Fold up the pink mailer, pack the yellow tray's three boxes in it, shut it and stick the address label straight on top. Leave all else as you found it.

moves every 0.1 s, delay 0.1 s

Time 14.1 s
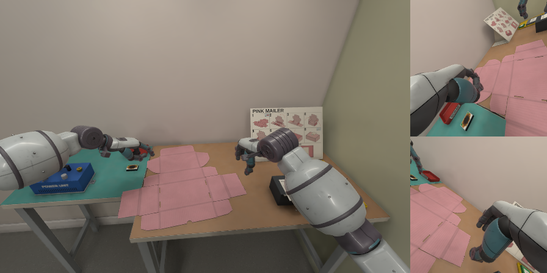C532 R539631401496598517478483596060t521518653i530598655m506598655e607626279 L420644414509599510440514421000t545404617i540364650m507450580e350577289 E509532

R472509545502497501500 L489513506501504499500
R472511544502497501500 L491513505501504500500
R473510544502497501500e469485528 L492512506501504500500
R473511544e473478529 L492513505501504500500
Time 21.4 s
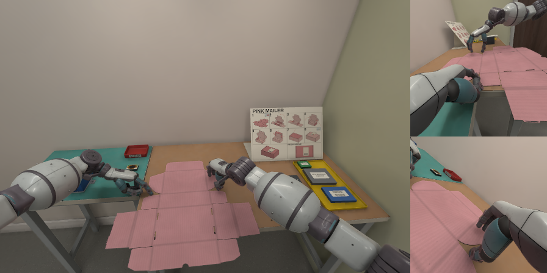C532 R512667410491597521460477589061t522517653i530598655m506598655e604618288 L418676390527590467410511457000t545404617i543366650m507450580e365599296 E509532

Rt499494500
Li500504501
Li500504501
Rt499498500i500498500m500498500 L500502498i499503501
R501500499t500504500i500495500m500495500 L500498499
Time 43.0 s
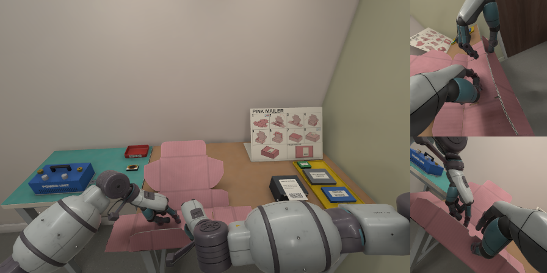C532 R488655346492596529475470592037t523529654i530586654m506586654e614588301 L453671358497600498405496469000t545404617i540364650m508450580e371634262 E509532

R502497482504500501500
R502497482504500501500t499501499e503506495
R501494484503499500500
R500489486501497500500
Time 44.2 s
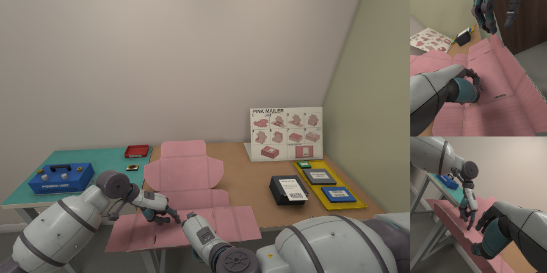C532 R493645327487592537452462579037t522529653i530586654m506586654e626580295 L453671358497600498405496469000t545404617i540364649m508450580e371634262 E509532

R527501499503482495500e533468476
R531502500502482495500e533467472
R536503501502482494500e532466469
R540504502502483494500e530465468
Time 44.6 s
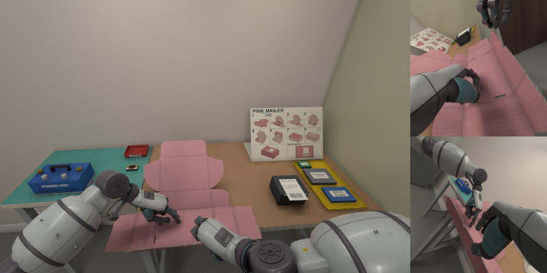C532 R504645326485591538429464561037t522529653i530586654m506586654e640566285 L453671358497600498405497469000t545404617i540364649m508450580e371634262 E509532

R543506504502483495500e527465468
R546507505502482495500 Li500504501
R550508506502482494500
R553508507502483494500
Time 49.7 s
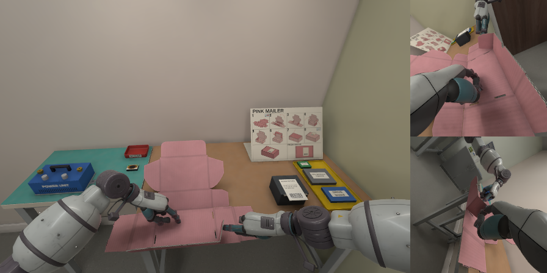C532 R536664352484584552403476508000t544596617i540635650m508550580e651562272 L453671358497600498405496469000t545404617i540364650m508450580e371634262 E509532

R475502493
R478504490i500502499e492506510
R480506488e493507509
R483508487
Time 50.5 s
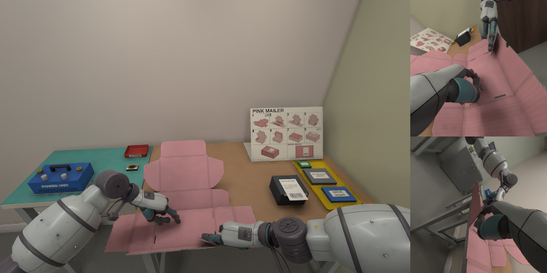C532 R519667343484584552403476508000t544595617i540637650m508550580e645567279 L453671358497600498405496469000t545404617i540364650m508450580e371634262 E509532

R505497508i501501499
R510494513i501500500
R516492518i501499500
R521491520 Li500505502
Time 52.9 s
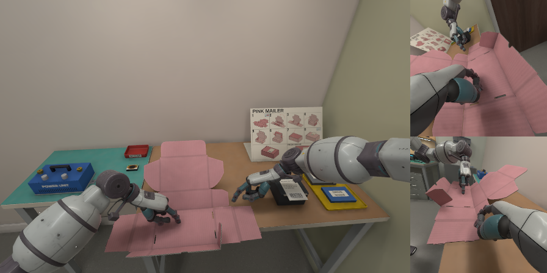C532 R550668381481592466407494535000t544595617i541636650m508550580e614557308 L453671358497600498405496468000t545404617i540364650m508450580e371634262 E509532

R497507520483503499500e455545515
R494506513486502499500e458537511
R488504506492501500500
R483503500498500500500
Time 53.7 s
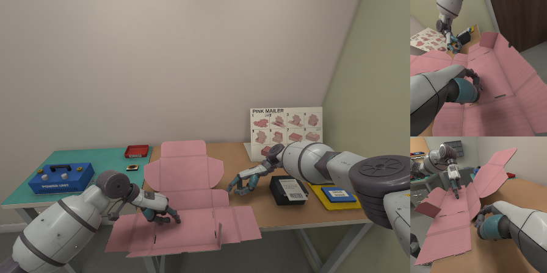C532 R542671387479580444407501537000t544595617i541636649m508550580e596576315 L454671358497600498405497469000t545404617i540364650m508450580e371634262 E509532

R500490480511493507500
R493491482512492507500
R485491486513492507500
R478492489513492507500i501500500
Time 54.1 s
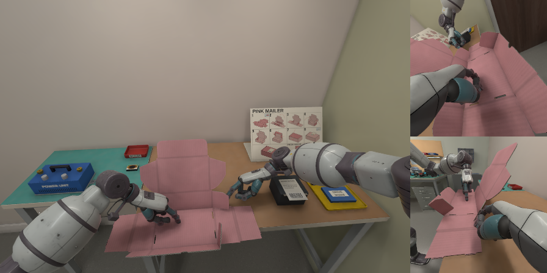C532 R541667379477586455404489527000t544595617i539636650m508550580e610569309 L453671358497600498405496469000t545404617i540364650m508450580e371634262 E509532

R473494491512493505500i502501500 Li499504502
R472496495510495504500i502502500
R472499498507496503500
R474503501505498502500i501502499 Li500504501
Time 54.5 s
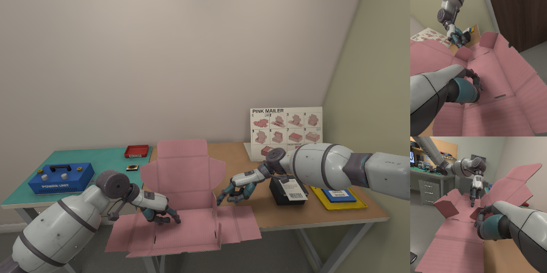C532 R529664375474592470403477513000t544595617i540635650m508550580e614567307 L453671358497600498405496469000t545404617i540364650m508450580e371634262 E509532

R476506506502499501500i501503499 Li500503501
R479509510 Li500504501
R482510512i500502499
R487509513
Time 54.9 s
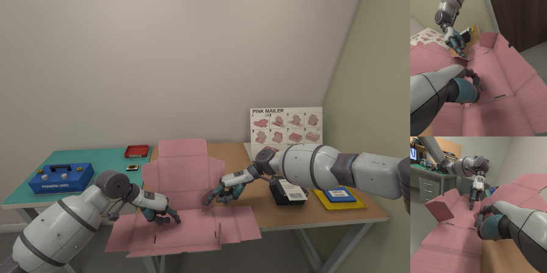C532 R519666377474592472404476510000t544595617i541638650m508550580e607571310 L453671358497600498405496469000t545404617i540364650m508450580e371634262 E509532

R493506509
R498504504
R501501501i499500500e499496501
R503500500i499499500
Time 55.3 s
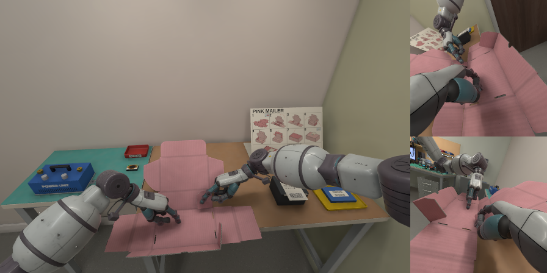C532 R516668380474592472404476511000t544595617i541638649m508550580e604572312 L453671358497600498405496469000t545404617i540364649m508450580e371634262 E509532

hold
Ri499499500
Ri499499500
hold
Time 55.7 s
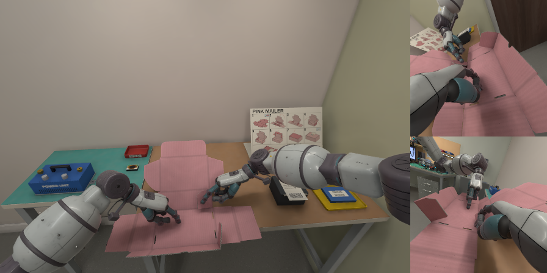C532 R517668380474592473404476511000t544595617i540637649m508550580e604571312 L453671358497600498405496468000t545404617i540364649m508450580e371634262 E509532

hold
R509497497i499499501
R518492493 Li499505502
R523489490
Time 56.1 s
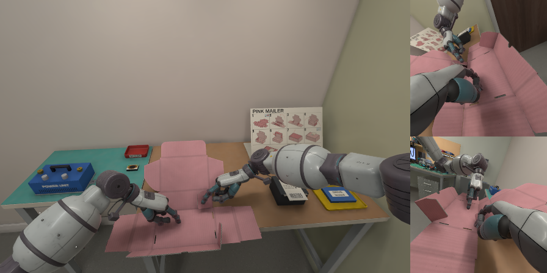C532 R519667379474593473404476510000t544595617i540636649m508550580e609569310 L454671358497600498405497469000t545404617i540363649m508450580e371634262 E509532

R522488488501501499500
R519485486503502496500i501500500
R515481484505503494500i501501500 L500509499
R512481484506504493500 L500507499
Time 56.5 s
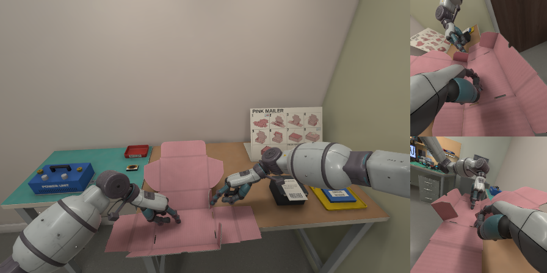C532 R528660373477595477403479512000t544595617i540635650m508550580e620559304 L453671358497600498405497469000t545404617i540364650m508450580e371634262 E509532

R508485486507504492500 L500503500
R495491490506502491500 L499496500i500505502
R481497491504501490500 L494489499
R467502488504501489500 L482482497i501502501
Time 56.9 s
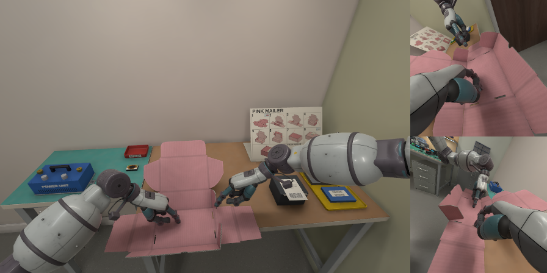C532 R530655368486598486402488515000t544595617i540636650m508550580e624548301 L453670358494600498405494469000t545404617i539366650m508450580e370634263 E509532

R459505485505501489500 L470480493501500501500i501497499
R459507485504501490500 L461484489504500499500i500496498
R464507488504501491500 L457490487507500498500e470483464
R472508492503501493500 L455495487509500498500i500498499e466477458
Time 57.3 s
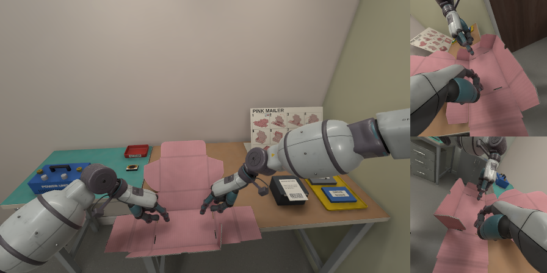C533 R515657362502600493401503517000t544595617i540636650m508550580e609532310 L442662355493600500405494468000t545404617i540366650m508450580e362627257 E509532

R477509495502500495500 L455497487510501498500e470478454
R480510498502500497500 L456498487512501497500e491502447
R483511498502500497500 L455501485513500497500e507518440
R486513497501500497500e480503508 L458505482512499497500e509516440
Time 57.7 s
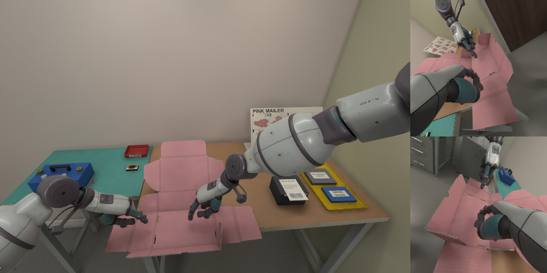C533 R505660360510599497402510518000t544595617i540636650m508550580e592524316 L423659350497599517405503469000t545404617i540364649m508450580e352621237 E509532

R489511499e491510505 L466505480513500497500e510510444
R494513499e498514503 L476509476514500497500e515512442
R498507501e501509501 L484511471514500497500e522514439
R500504500e503505500 L491514465514500497500e529515437
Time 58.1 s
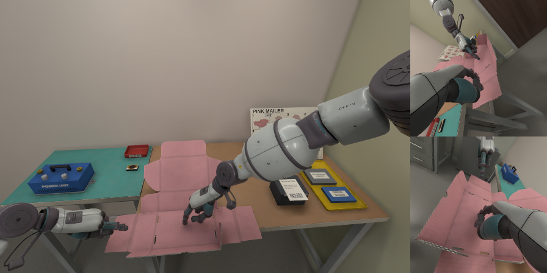C532 R500666359513599497402513518000t544595617i540636650m508550580e587527319 L408661342503593536405514471000t545404617i540364649m508450580e357627211 E509532

R500501499e502502500 L498516461514500497500e536515435
Re501501500 L501513469511500498500
L501506486
L500503498
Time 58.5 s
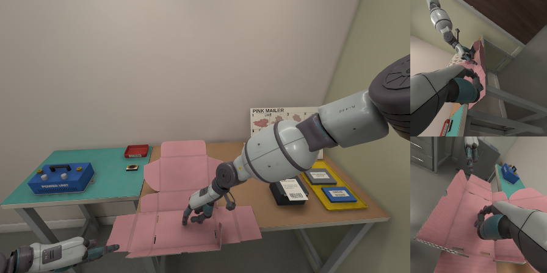C532 R500666360512599498402513518000t544595617i540636650m508550580e587528319 L406666328507583555406524475000t545404617i540364649m508450580e371633184 E509532

hold
hold
hold
hold
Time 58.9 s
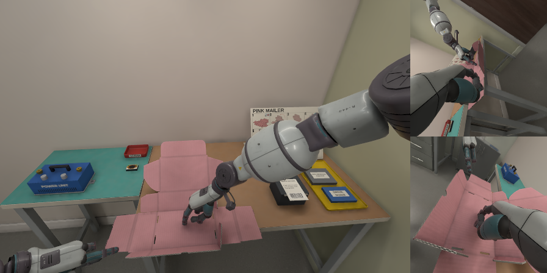C533 R500666359512599497402513518000t544595617i540636650m508550580e587528318 L406667327507584554406524475000t545404617i540364649m508450580e371633184 E509532

R500499498 L501500499
R499499498
R499500499
hold
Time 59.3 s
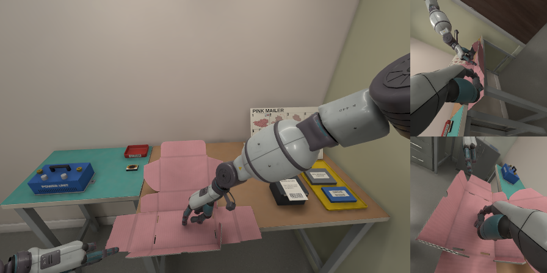C532 R499666359512599498402513518000t544595617i540636650m508550580e587527319 L406667327507584554406524475000t545404617i540364649m508450580e370633184 E509532

hold
hold
R500502500
R500505500
R500507500
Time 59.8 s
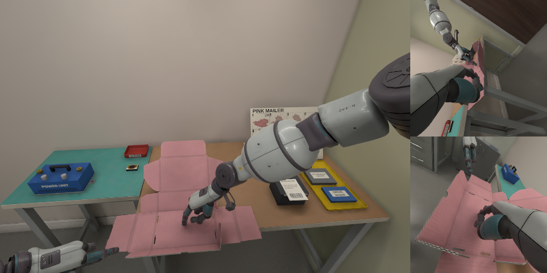C532 R499666359512599497402513518000t544595617i540636650m508550580e587528319 L406667327507584554406524475000t545404617i540364649m508450580e370633184 E509532

R500507500
R500506500i500501499
R501508499
Ri499500500
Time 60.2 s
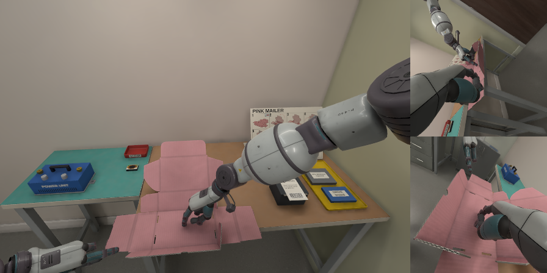C532 R499668359511599498402511518000t544595617i540636650m508550580e587530319 L406667327507584554406524475000t545404617i540364649m508450580e370633184 E509532

R500508500
R499508500
Ri499498500
R500509499
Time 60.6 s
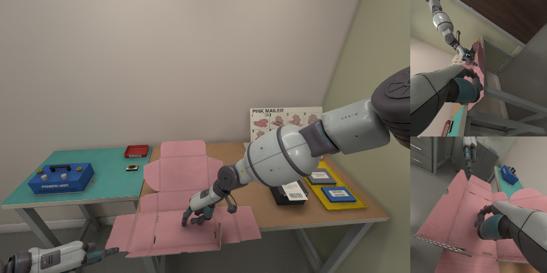C532 R499669359509600498402509518000t544595617i540637649m508550580e590533319 L406667327507584554406524475000t545404617i540364649m508450580e370633184 E509532

hold
Ri500497501
Ri500499501
hold
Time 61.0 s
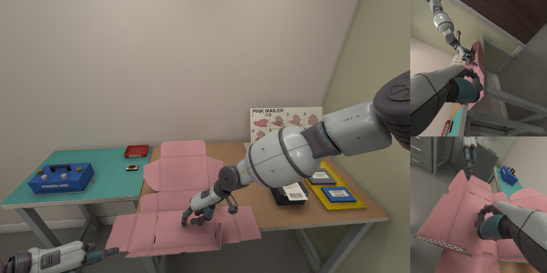C532 R499669359508600498402508518000t544595617i540637648m508550580e591534319 L406667327507584554406524475000t545404617i540364649m508450580e370633184 E509532

Ri500498502 L504506495504499501500
Ri499497502 L511517484511497503500
Ri499497502 L517521479515496504500
L518516483514496504500
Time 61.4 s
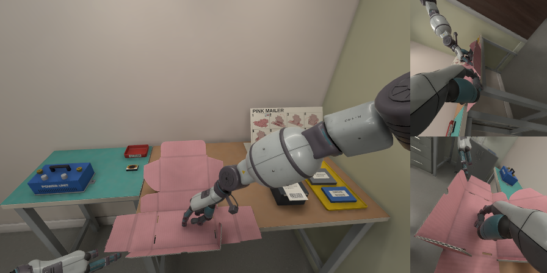C532 R499669359508600498402508518000t544595617i541636650m508550580e592534318 L409671323503578563406524475000t545404617i540364649m508450580e377635177 E509532

L517509492510497503500
Ri500498501 L517505499
L516502504501500500500
R499508500i500499500 L512499507
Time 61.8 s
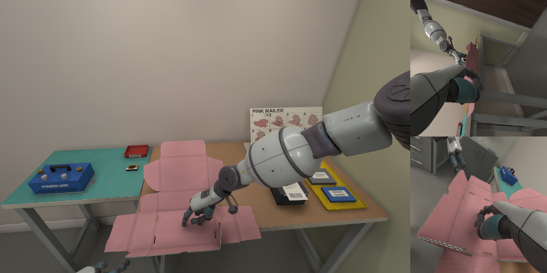C532 R499669359508600498402508518000t544595617i540637650m508550580e591534319 L417674320498570572406524475000t545404617i540364649m508450580e391639166 E509532

L507495512
Ri499499500 L500490519
Ri499497501 L499486524e492508524
L502485524e494509525
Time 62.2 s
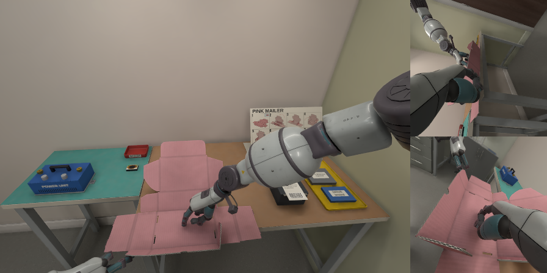C532 R499669359508600498402508518000t544595617i540637649m508550580e591534319 L419671326499569572406524475000t545404617i540364649m508450580e390641171 E509532

L510485522e497510524
R500508499 L517486520
L523488517i499499500
Ri499497501 L527491513
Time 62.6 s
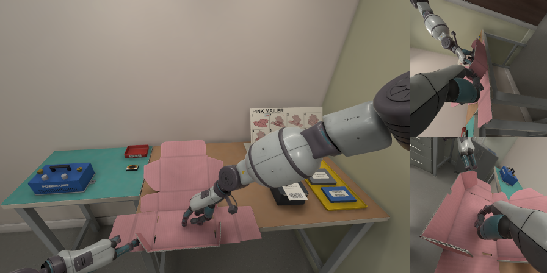C532 R499669359508600498402508518000t544595617i540636650m508550580e591534319 L424664335498570572406524475000t545404617i540365650m508450580e389646182 E509532

L528496509e515513512
L526500505i500498499e518512507
L525503500i500498499
L523506495
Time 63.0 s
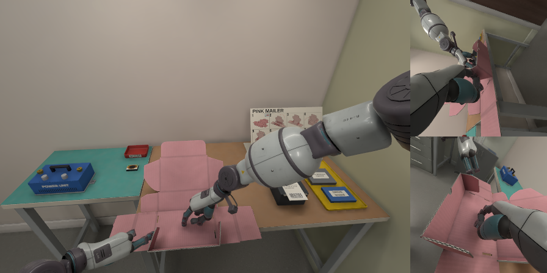C532 R499669359508600498402508518000t544595617i540636649m508550580e591534319 L436663338498569572406524475000t545404617i540365650m508450580e395651187 E509532

L520510491i500497499
L518513487
L514511489e514501486
Ri499496501 L508507494i501500500
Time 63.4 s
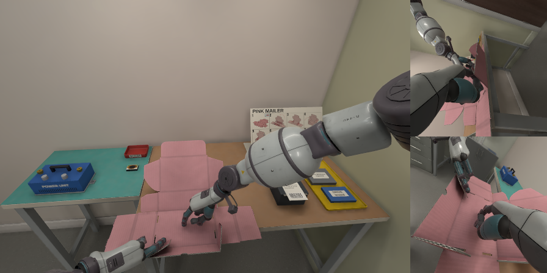C532 R499669359508600498402508518000t544595617i540636649m508550580e591534319 L445667334499569572406524475000t544405618i539363649m508450580e401652183 E509532

L502503499t500499498
L498499502i501501500
L492495506
Ri499495502 L484489511t500499499
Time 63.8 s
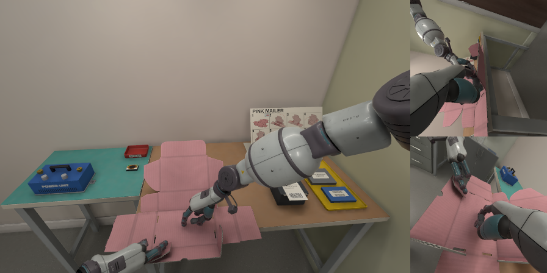C532 R499669359508600498402508518000t544595617i540636649m508550580e591534319 L445667333499569572406524475000t544404617i540363649m508450580e403652182 E509532

L477487513
L475487513i500501501e482496513
Ri499494503 L472489509t500500501e483494508
L469491503e480490500
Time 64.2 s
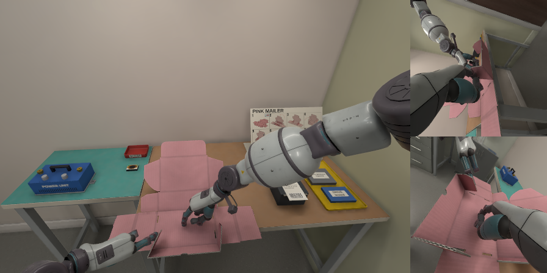C532 R499669359508600498402508518000t544595617i540636649m508550580e591534319 L436662338499569572406524475000t544404616i540364650m508450580e396651187 E509532

Ri499495502 L468494500e480489498
L470496503499500500500e482491501
L477499508494499499500
L486501511487498497500i500500499
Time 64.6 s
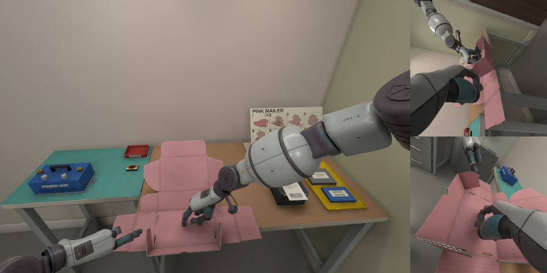C532 R499669359508600498402508518000t544595617i540636650m508550580e591534319 L422659338499571571406524475000t544404617i540364650m508450580e387646187 E509532

L491503515483498496500
L491505517482499495500
L490506519481499495500i500499500
L489506521481499495500
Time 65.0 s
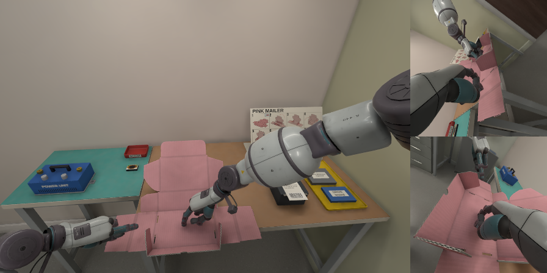C532 R499669359508600498402508518000t544595617i540636650m508550580e591533319 L418661344503586551409523467000t544404617i540364649m508450580e377644201 E509532

L489507522481498495500
L489509522481498495500e487492545
Ri499496502 L490508522482499495500
L489507522482499495500
